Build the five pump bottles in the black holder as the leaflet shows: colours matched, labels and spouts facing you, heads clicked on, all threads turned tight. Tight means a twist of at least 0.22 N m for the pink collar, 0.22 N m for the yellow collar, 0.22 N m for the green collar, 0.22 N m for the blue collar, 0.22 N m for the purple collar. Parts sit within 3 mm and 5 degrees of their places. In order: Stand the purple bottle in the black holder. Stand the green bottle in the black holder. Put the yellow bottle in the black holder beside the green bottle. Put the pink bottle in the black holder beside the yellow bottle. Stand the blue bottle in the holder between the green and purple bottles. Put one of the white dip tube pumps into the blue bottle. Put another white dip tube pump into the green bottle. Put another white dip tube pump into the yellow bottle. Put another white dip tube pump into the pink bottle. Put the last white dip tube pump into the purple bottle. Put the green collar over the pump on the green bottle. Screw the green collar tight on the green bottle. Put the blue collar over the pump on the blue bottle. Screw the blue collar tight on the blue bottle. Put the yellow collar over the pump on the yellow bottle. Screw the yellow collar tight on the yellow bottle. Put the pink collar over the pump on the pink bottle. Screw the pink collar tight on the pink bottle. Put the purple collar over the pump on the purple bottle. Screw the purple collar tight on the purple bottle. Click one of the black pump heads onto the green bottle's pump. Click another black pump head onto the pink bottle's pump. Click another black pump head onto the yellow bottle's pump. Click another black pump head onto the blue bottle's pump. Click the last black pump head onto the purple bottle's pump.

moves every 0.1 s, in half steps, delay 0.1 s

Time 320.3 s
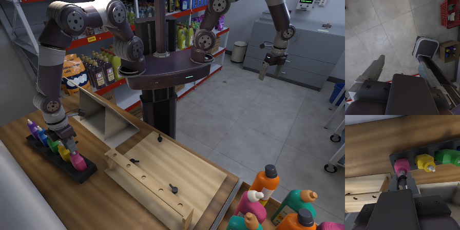C539 R398648379500600499418501557024e419533411 L627618479499600500407499463094e582508486

hold
R499494503
hold
R500498500
R500498500
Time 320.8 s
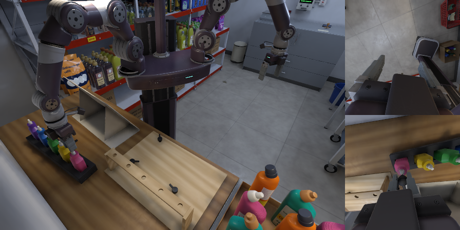C539 R398646379501600500418501557024e419531412 L627618479499600500407499463094e582508486

hold
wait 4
R498504501
R497508499501500502500
R497510499
R498508501
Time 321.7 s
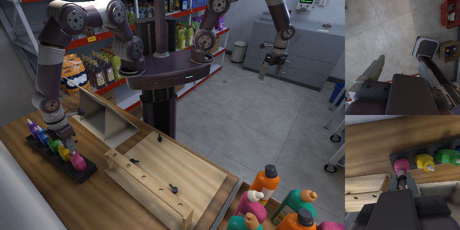C539 R398647379500600500417500556024e419532411 L627618479499600500407499463094e582508486

R499506503
hold
hold
hold
R500504500
R500506500
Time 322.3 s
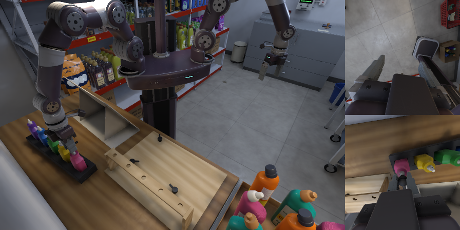C539 R398648379500600500418500557024e419533411 L627618479499600500407499463094e582508486

R501506502
hold
hold
hold
R499510503
R499518503
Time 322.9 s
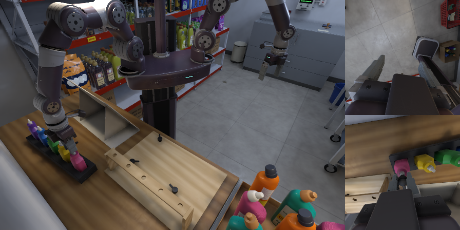C539 R398648379500600500418500557024e419533411 L627618479499600500407499463094e582508486

R499524503
R498524501
R500520500
R501514502
R499506503
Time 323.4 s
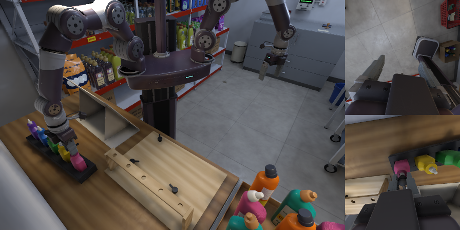C539 R398651379499600500418500557024e418535410 L628618479499600500407499463094e582508486

R498500501
R498498501500496500500
R500496500500494500500
R501498502500494500500
R498498501
